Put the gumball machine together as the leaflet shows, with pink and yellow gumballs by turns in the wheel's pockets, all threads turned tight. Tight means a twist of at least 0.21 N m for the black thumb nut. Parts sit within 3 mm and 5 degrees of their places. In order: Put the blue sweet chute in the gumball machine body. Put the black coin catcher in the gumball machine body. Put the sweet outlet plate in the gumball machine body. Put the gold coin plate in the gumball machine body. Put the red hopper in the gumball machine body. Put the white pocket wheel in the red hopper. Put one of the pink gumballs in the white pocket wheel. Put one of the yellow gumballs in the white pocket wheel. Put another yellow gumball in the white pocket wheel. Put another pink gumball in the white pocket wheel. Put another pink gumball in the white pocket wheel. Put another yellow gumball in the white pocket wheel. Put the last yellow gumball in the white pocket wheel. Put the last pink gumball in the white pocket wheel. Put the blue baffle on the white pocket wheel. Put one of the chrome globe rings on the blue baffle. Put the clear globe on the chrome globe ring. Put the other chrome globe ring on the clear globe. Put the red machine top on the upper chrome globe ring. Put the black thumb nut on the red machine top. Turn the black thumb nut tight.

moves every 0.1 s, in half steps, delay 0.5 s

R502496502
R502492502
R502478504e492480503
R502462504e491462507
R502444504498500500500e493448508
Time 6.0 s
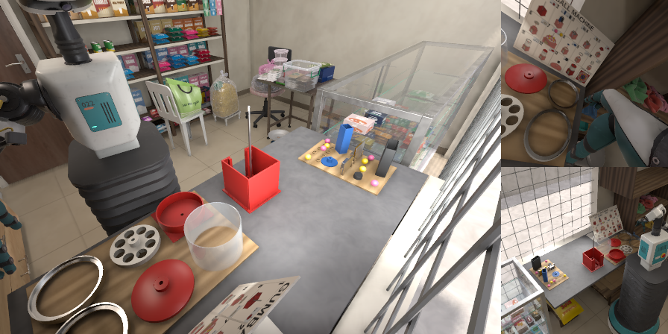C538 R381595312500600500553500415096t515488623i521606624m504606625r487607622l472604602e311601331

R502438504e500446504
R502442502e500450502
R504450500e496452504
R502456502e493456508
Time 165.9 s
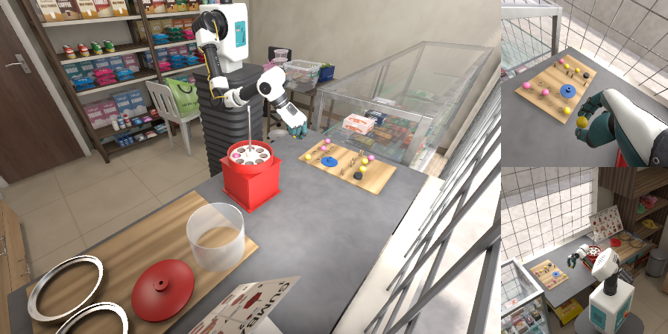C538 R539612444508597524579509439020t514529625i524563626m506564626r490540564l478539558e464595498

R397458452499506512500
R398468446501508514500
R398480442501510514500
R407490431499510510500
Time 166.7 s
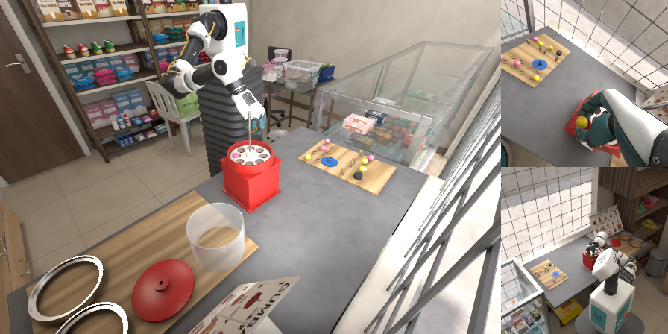C538 R495595423495597523570520432020t514529625i524563626m506564626r490540564l478539558e419564478

R539504433477500484500
R531500464485500491500
R517500489
hold
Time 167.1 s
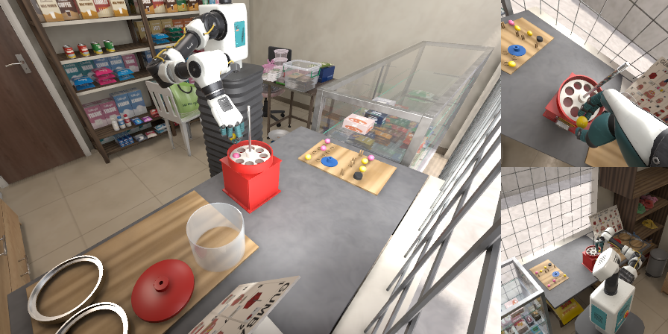C538 R482594409495598521566519427020t514529625i524563626m506564626r490540564l478539558e417559477

R500496504
hold
R502504502498500498500
R504518500
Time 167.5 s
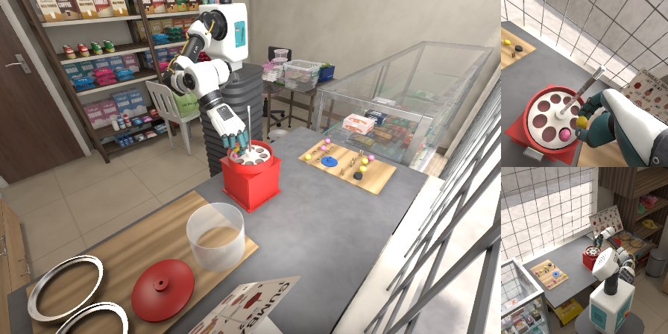C538 R488595394506600507566502425020t514529625i524563626m506564626r490540564l478539558e429566476

R504530500
R502532502
R502524504t500502500i500499500
R500512504t499500500i500499500m500499500
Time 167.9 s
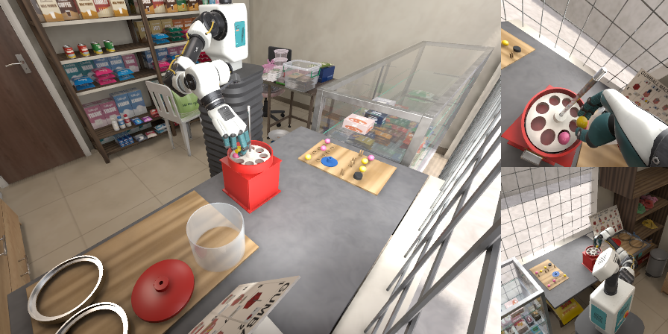C538 R488595394506600506566501425020t514529625i524563626m506564626r490540564l478539558e429567476

Rt500498500i500502500m500502500
Rt500496500i500504500m500505500
Ri500504500
Rt501498500i500504500m500502500r500500501
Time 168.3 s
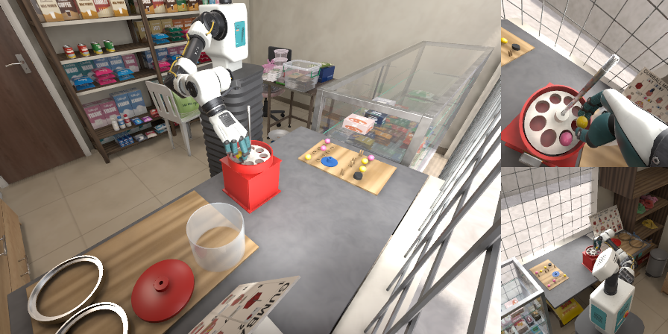C538 R488602393507600506566500425020t514529625i524563626m506564626r490540564l478539558e430569477

Rt501500500l500500501
hold
hold
hold
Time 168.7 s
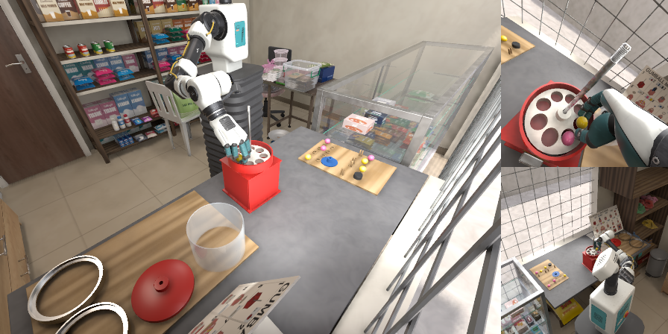C538 R488603393507600506566500425024t514526625i524565626m506566626r490540564l478539558e430570477

hold
hold
hold
hold
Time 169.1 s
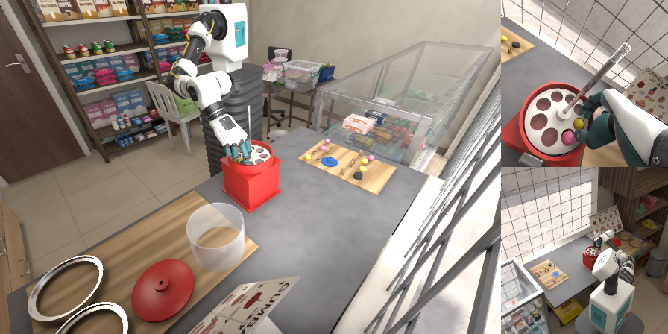C538 R488603393507600506566500425028t514525625i524569626m506568626r490540565l478539558e430570477

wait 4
R500468504
R497444508500500502500
R484444523503504508500
R472468544511506515500r500500501
R464486569514506521500i500499500l501500501
R469492588516506525500t500498500i500502500m500503500
R499496596512504521500
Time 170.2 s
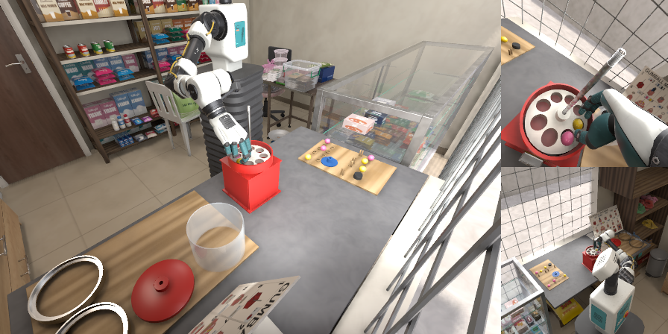C538 R488600393507600506566500425028t515525625i524569626m506568626r490540565l478539559e429569477

R537496591505500510500
R572498578500496498500
R591500565497494492500
R602504554495496488500
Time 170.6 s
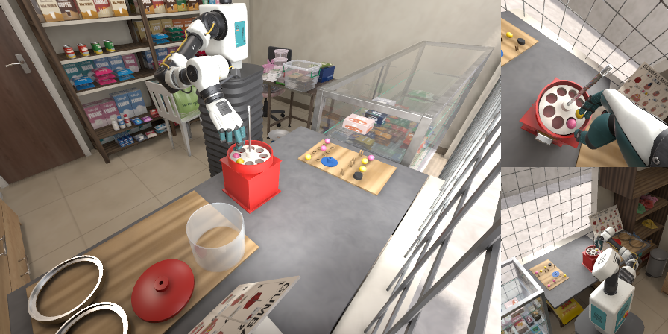C538 R483594403496599512563512423028t515525625i524568626m506568626r490540566l479539559e422563477

R605514548493496485500
R601530542495496488500
R593546539497498492500
R591556539498498494500
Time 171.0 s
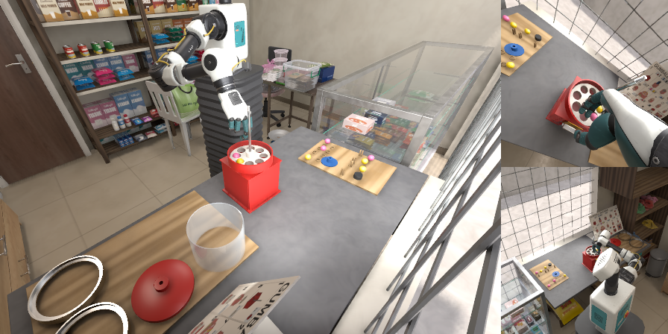C538 R493594421492599514563516424033t514523625i524571626m506571626r490540566l479539559e420567479

R591560539498498494500
R589560537496498494500
R591558537496500494500
R591556537496500496500i499500499
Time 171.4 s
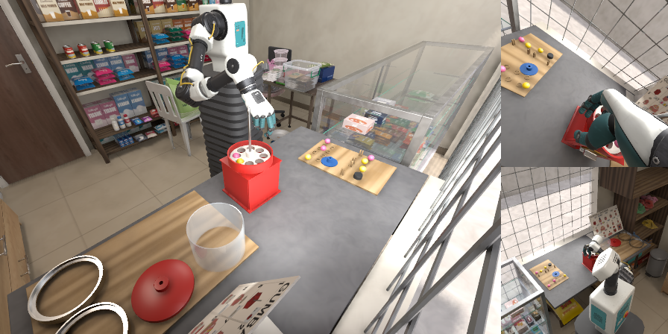C538 R510598428499599511565509425033t515523625i524571626m506571626r490540566l479539559e435582484

R591552539496500496500
R591554541494500498500
R587552541494500498500
R577546536
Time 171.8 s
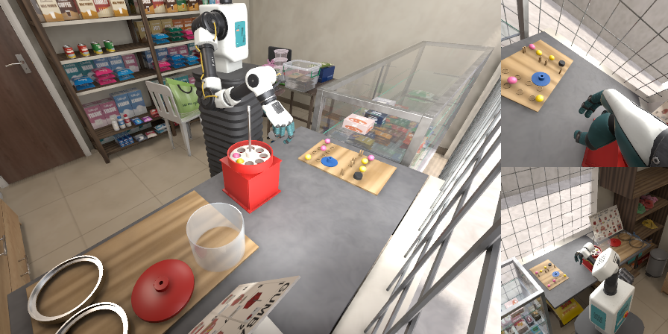C538 R529611435503599510566505426033t515523625i524571626m506571626r490540566l479539559e457595496

R562536529496500498500
R537520519
hold
hold
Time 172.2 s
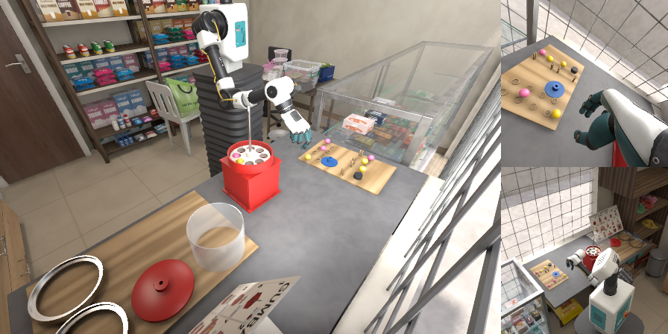C538 R547622442505600508567502425033t515523625i523571625m506571626r490540566l479539559e474600509

hold
hold
R500516502
R500534500
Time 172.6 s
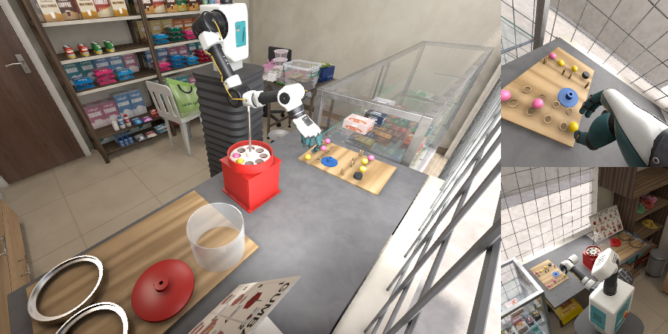C538 R558629447506600506567500426033t515523625i523571625m506571626r490540566l479539559e483599517

R498544502
R498538500
R500534502
R500530502
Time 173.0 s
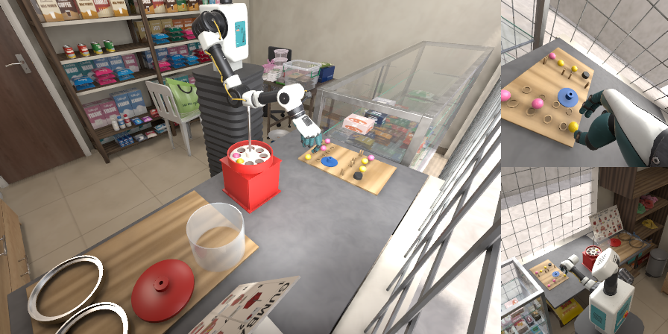C538 R557629447507600506567500425033t515523625i523571625m506571626r490540566l479539559e483599517

R500518504
hold
hold
Rt500507500i500496501m500494500
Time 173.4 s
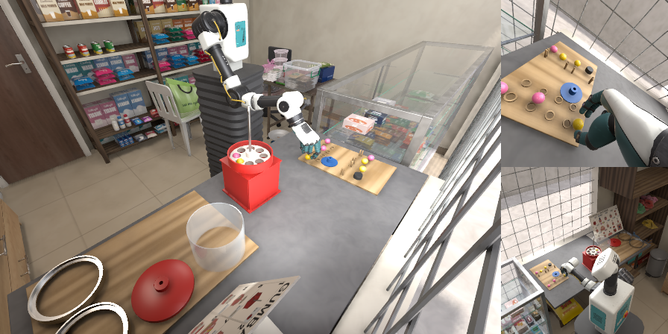C538 R557638446506600506567500426033t515523625i523571625m506571626r490540566l479539559e482600518

hold
Rt500507500i500495500m500494500
Rt500506499i500493499m500494499
Rt500503500i500493500m500494500
Rt501503499i500499499m500499499
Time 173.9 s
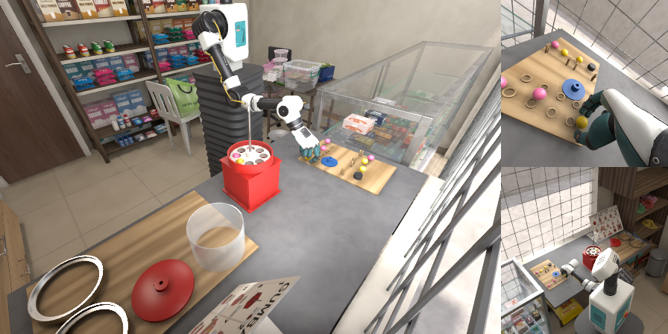C538 R557641446507600506567500425033t515523625i523571625m506571626r490540566l479539559e482601518

Ri500500499r500500499l500500499
Ri500500499
Rr500501498
Rm500499500l500500499
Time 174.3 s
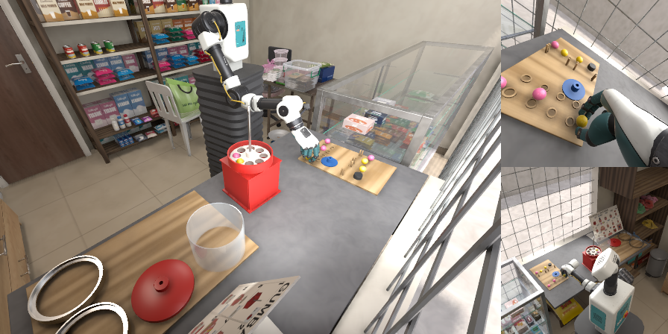C538 R557641446507600506567500425020t515530625i523566626m506564626r490540566l479539559e482601518

hold
hold
R500472502
R500448502500502500500
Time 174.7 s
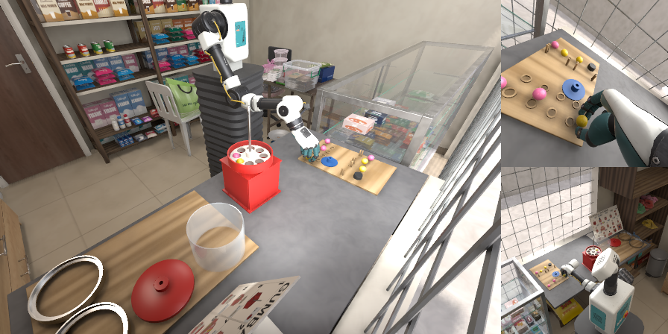C538 R557641446507600506567500425020t515530625i524566625m506564625r490540565l479539559e482601518

R494432500500508500500
R484436497500514500500
R457436483500524500500
R432434471500532500500
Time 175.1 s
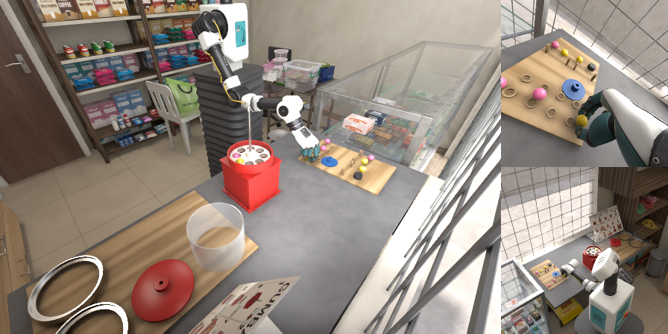C538 R557641446507600506567500425020t515530625i524566626m506564625r491541564l479539558e482601518

R413432463500536500500
R411432463500538500500
R408434465500538500500
R408432465500538500500
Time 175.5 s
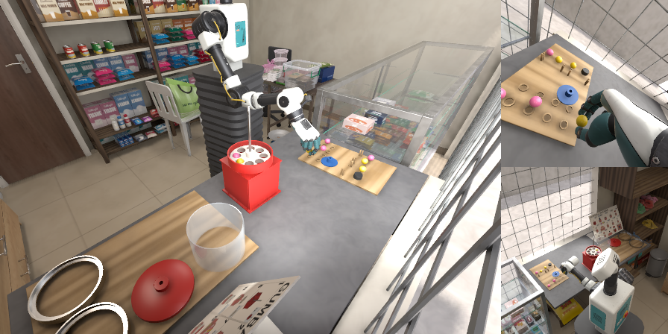C538 R556631446507600506563500422020t515530625i524566626m506564625r491541564l479539558e483600517

R408432467500538502500
R408430467500538502500
R408430467498538502500
R406434465498538502500
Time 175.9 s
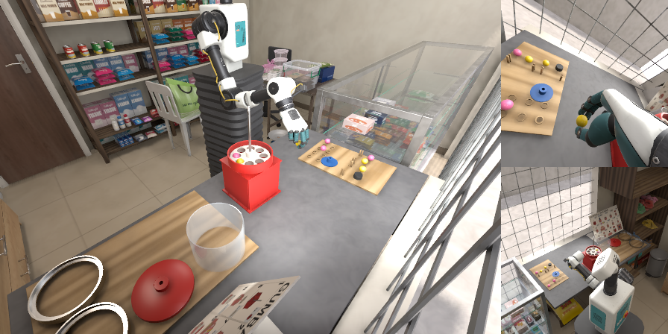C538 R541618439509600504544500410020t515530625i524566626m506564625r491541564l479539558e475601512

R407446463498540502500
R403458458500542502500
R403476452500540502500
R406490445500538502500
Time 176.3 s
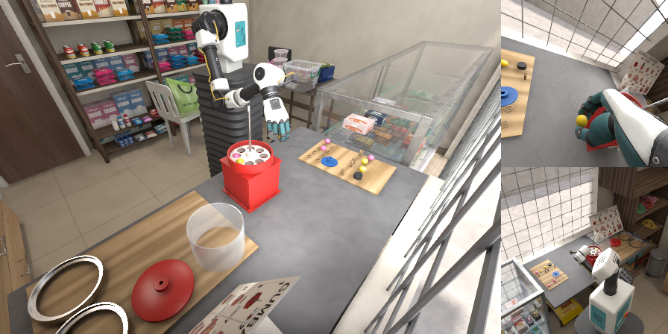C538 R523606432509600501519499402020t515530625i524566626m506564625r491541564l479539558e465599504

R428498440502530500500
R454502442502522498500
R479500462502512498500
R495498486
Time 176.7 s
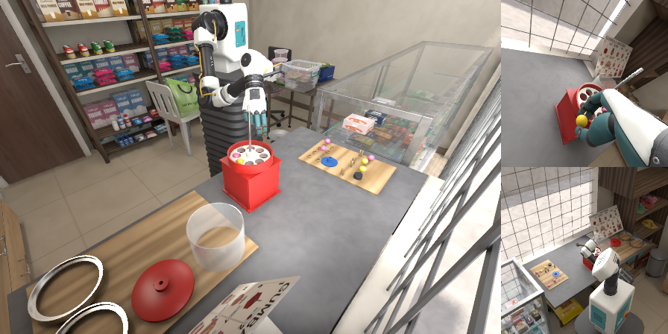C538 R505595424509600498492498400020t515530625i524566626m506564625r491541564l479539558e452593493

hold
hold
hold
R498514504498500502500
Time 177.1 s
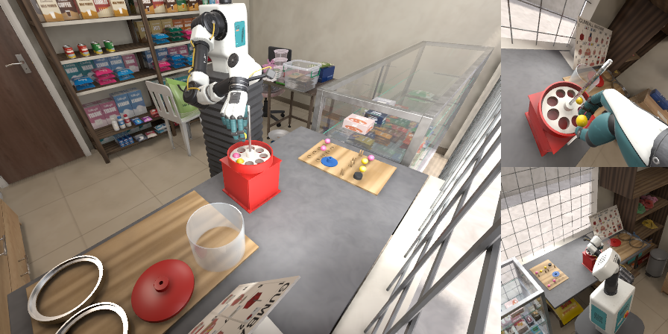C538 R489595411509600497469500405020t515530625i524566626m506564625r491541564l479539558e442585486

R498530504
R500538504
R502532504t500502500
R502518504t500501500i500499500m500499500
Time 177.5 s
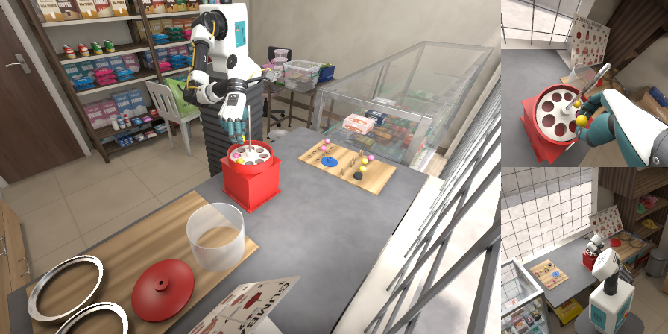C538 R489595410508600497469500405020t515530625i524566626m506564625r491541564l479539558e442585485

Rt500499500i500501500m500501500
Rt500497500i500504500m500504500
R500496502t500497500
Rt500497500i500502500
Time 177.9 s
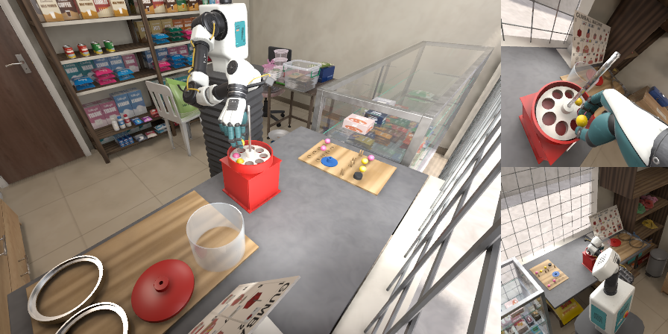C538 R489600410508600497469499405020t515530625i524566626m506564625r491541564l479539558e441587487

Ri500499500r500500501l500500501
hold
Rt500498500
hold
